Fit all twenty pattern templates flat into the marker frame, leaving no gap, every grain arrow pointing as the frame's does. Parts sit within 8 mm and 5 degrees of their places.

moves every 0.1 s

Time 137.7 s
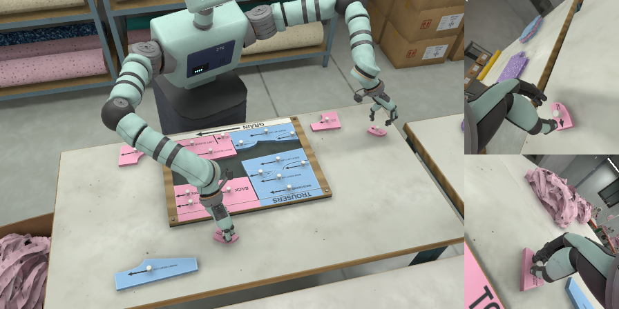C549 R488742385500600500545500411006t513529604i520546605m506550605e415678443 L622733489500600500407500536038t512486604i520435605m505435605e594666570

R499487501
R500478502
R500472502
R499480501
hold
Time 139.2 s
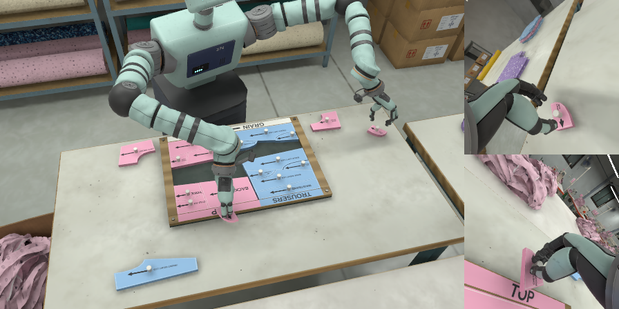C549 R490730399498600495488495401005t513529604i520545605m506549606e424666446 L622733489500600500407500536038t512486604i520435605m505435605e594666570

R503499529500536501500
R503499529501536501500
R503498530501536501500
R503498529501536501500
R502499529501537500500
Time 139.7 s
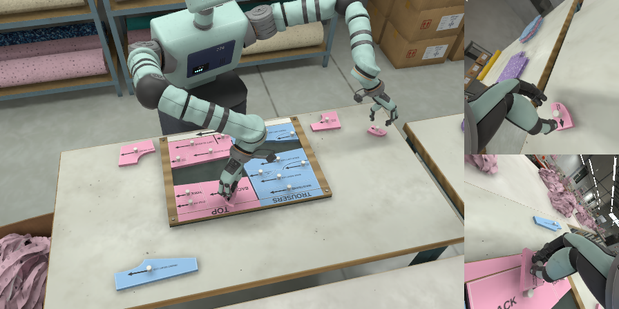C549 R492730414495600498428495431005t513529604i520545605m506549606e442663450 L622733489500600500407500536038t512486604i520435605m505435605e594666570

R502499529500537500500
R502499529500536500500
R503499529501536500500
R502499529501536500500
R502499530501536500500
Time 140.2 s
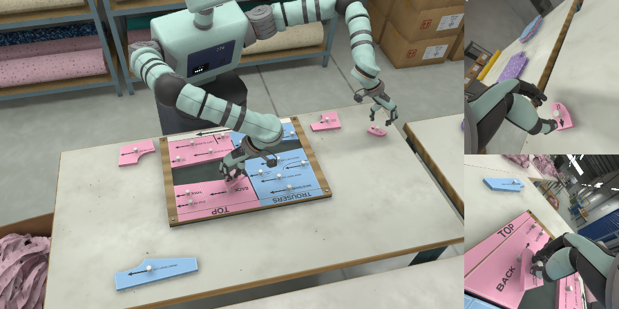C549 R493730428495600501401495486005t513529604i520545605m506549606e452665453 L622733489500600500407500536038t512486604i520435605m505435605e594666570

R502499528501534500500
R501500523501529500500
R500503518501522500500
R499509512501513500500
R499514506501506499500
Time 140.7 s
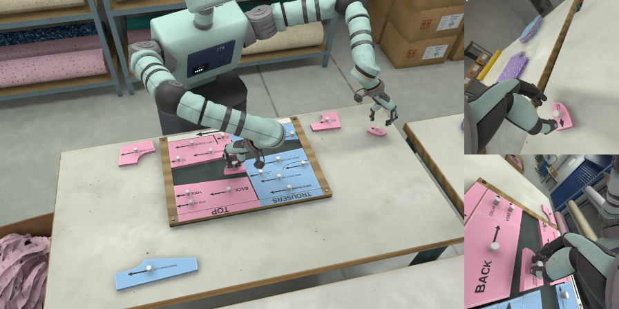C549 R495732441496600504408495539005t513529604i520545605m506549606e452671451 L622733489500600500407500536038t512486604i520435605m505435605e594666570

R499510503501503499500
hold
hold
hold
hold
R498499500
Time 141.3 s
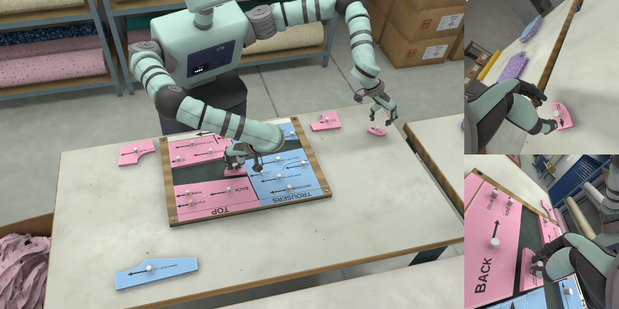C549 R495735441497600505409495541005t513529604i520545605m506549606e451674450 L622733489500600500407500536038t512486604i520435605m505435605e594666570

hold
R498499500
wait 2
R498500501500499500500
R499503501
R499505501
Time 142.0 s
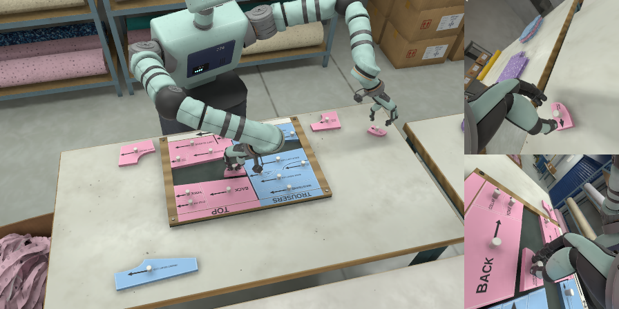C549 R495736441496600505409495540005t513529604i520545605m506549606e451674450 L622733489500600500407500536038t512486604i520435605m505435605e594666570

R499505501
R501504500
R503503498
R503503497
R502503498
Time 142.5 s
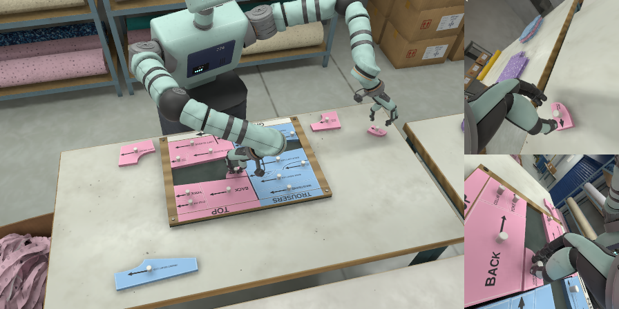C549 R496739440496600505409495540005t513529604i520545605m506549606e454677451 L622733489500600500407500536038t512486604i520435605m505435605e594666570

hold
hold
hold
Rt500501500i500499500m500499500
Rt500501500i500501500m500500501
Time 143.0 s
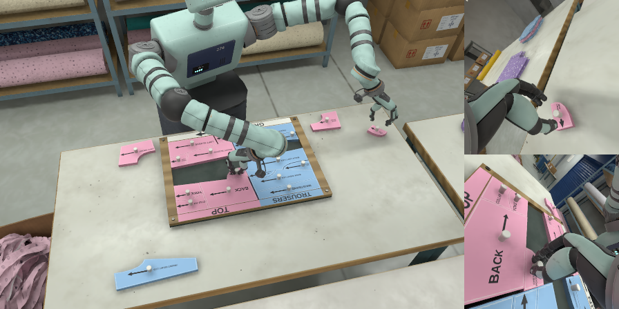C549 R497740440496600505409495540005t513529604i520545605m506549606e454677451 L622733489500600500407500536038t512486604i520435605m505435605e594666570

Rt500499500m500501500
Rt500498500i500502500m500502500
Rt500497500i500503500m500503499
R498497501499500500500t500497500i500503500
R498488502497500498500t500492500i500511500m500507499
R497479501495499496500t500490500i500513500m500510500
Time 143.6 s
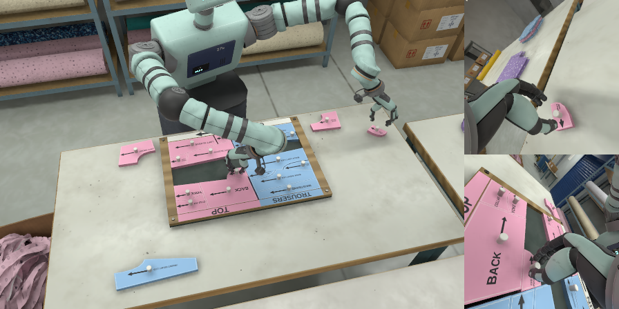C549 R497736440498600502408498540019t513523605i520553605m506556605e453676451 L622733489500600500407500536038t512486604i520435605m505435605e594666570

R492482494496494497500t500493500i500511500m500508500
R485490483499489499500
R474495467500479500500
R463498453500470501500
R458498447500467501500
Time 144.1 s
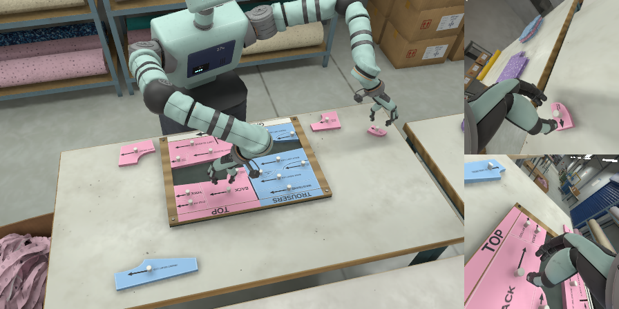C549 R484733422500600500400500504032t512517605i520561605m506562605e445667449 L622733489500600500407500536038t512486604i520435605m505435605e594666570

R457498446500466500500
R457498447499466500500
R458498447499466500500
R458499446499465500500e460506494
R458499446499465500500
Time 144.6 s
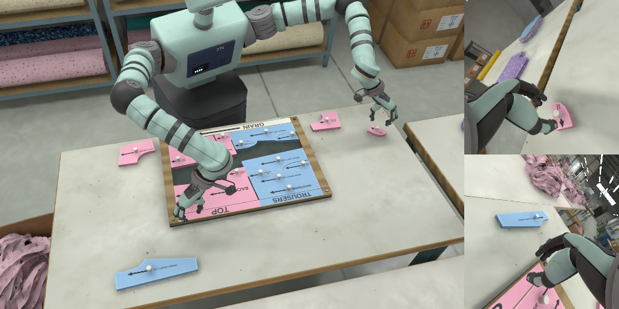C549 R464733395500600500414500448032t512517605i520562605m506562605e424665446 L622733489500600500407500536038t512486604i520435605m505435605e594666570

R457498446499466500500
R457498446499466500500
R458498446499465500500
R460500449499467500500
R468504461498475499500
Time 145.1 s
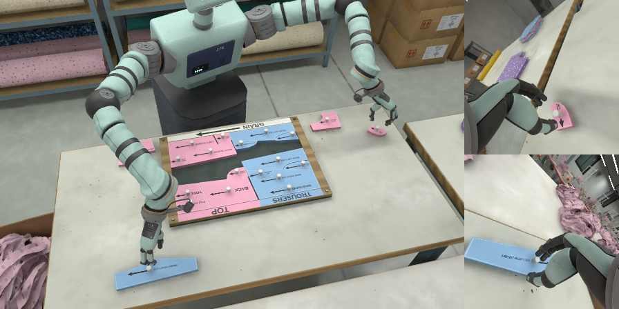C549 R443733366499600501463501407032t512517605i520562605m506562605e406672445 L622733489500600500407500536038t512486604i520435605m505435605e594666570

R480508475498485499500
R490506489499493500500
R497501498499497500500
hold
hold
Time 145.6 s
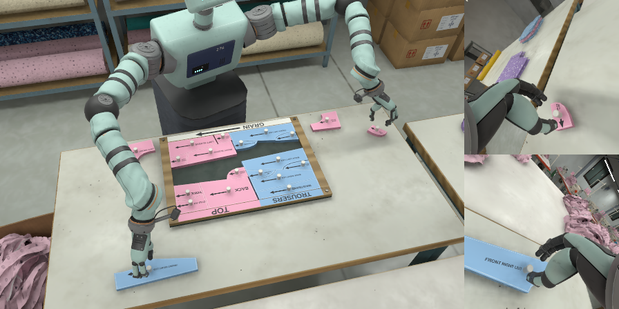C549 R437735359500600500477500403032t512517605i520562605m506562605e404676445 L622733489500600500407500536038t512486604i520435605m505435605e594666570

hold
hold
R501499501
R501499502
hold
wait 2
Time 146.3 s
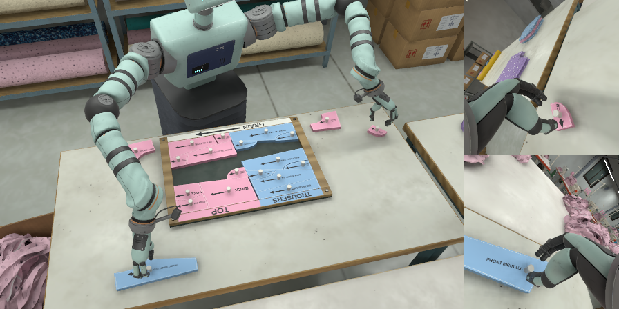C549 R438736359500600500477500403032t512517605i520562605m506562605e404676445 L622733489500600500407500536038t512486604i520435605m505435605e594666570

R499505502t500506500i500495500m499494500
R499511502
R499512502i500495500m500494500
R499509502t500505500i500494500m500494500
R499505502i500495500m500494500
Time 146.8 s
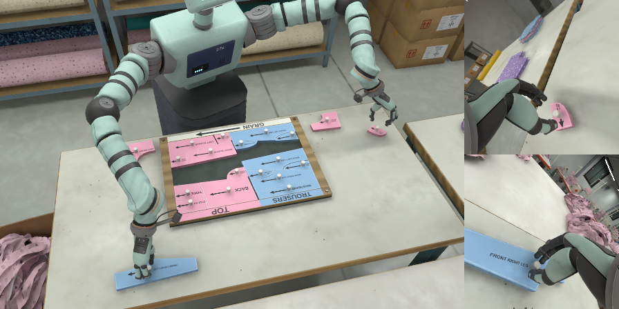C549 R437741359500600500477500403019t513523605i520555606m505555606e404678444 L622733489500600500407500536038t512486604i520435605m505435605e594666570

Rt500504500i500494500m500494500
Rt500504500i500494500m500494500
Rt500505500i500494500m500494500
Rt500505500i500494500m500494500
Rt500500499i500495500m500499500
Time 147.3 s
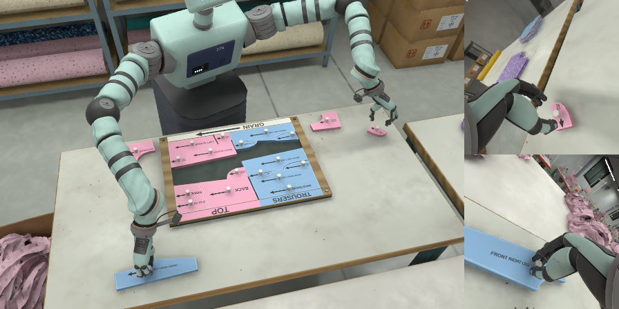C549 R437742359500600500477500403006t513528605i521547606m505547606e404679444 L622733489500600500407500536038t512486604i520435605m505435605e594666570

Rt500505498i499497498m500498498
Ri499498498
Ri499500499
R500497501t501505499
R499492501i499498499
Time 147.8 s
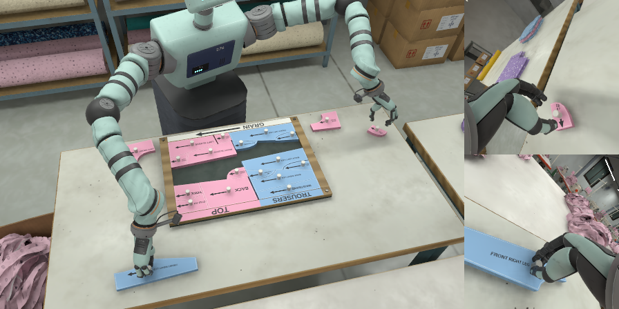C549 R437742359500600500477500403005t513529604i520547606m505547605e404679444 L622733489500600500407500536038t512486604i520435605m505435605e594666570

R499487502
R500478502
R500472502
R500480502501500499500
hold
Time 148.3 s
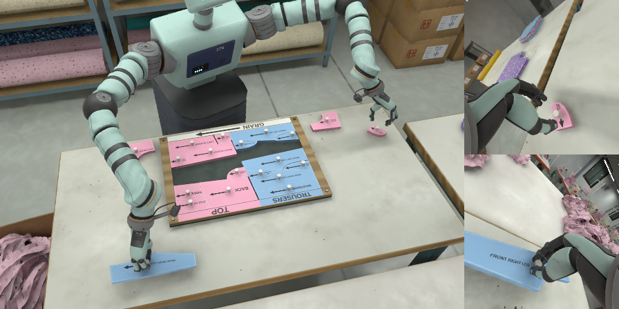C549 R437732359500600500477500403005t513529604i520547605m505547605e403674445 L622733489500600500407500536038t512486604i520435605m505435605e594666570

R499498501500500500500
hold
R499497501
R499490502500500495500
R499484503500500490500
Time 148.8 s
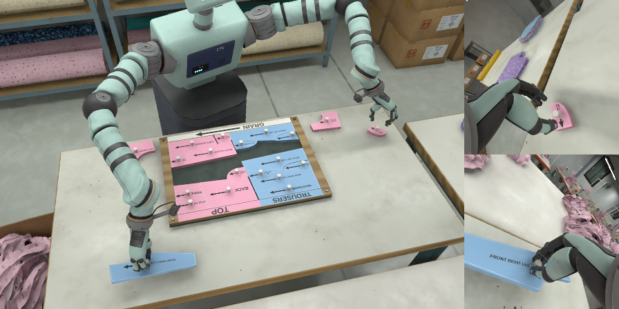C549 R437731359503600500477501403005t513529604i520547605m505547605e402674446 L622733489500600500407500536038t512486604i520435605m505435605e594666570

R504488509500501491500
R511495517500501494500
R523498531500500497500
R533498543
R538498549
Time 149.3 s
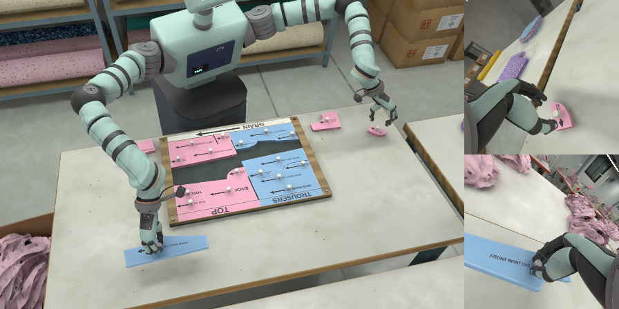C549 R447728371513599500476503403006t513529604i520547605m505547605e395670449 L622733489500600500407500536038t512486604i520435605m505435605e594666570

R539498550
R538499550
R538499549
R539499549
R539498550
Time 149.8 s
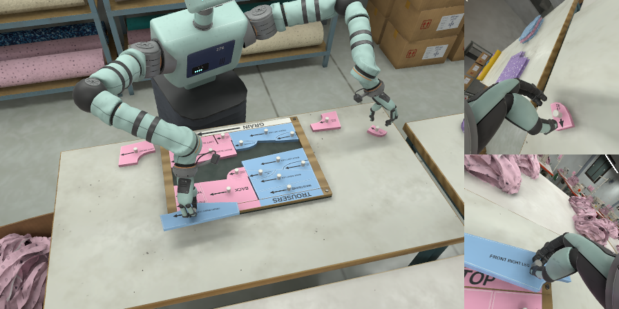C549 R466728396513599500476503403006t513529604i520547605m505547605e399665449 L622733489500600500407500536038t512486604i520435605m505435605e594666570

R539498550
R539499550
R538499549
R538499548t499504499
R538498549
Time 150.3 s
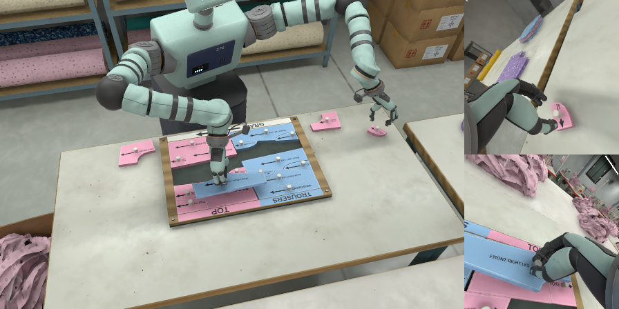C549 R489728425513599500476503403006t513529605i520547605m505547605e417661447 L622733489500600500407500536038t512486604i520435605m505435605e594666570

R537499549
R538499549
R538499549
R537498548
R535498546
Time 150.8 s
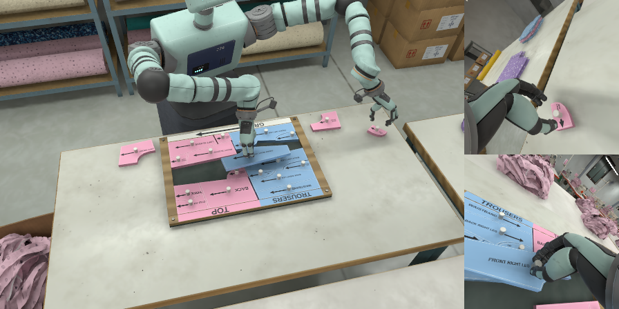C549 R510729452513599500476503403006t512528605i520547605m505547605e444659452 L622733489500600500407500536038t512486604i520435605m505435605e594666570

R529500539
R521503530
R512510517
R505516508
R501511503
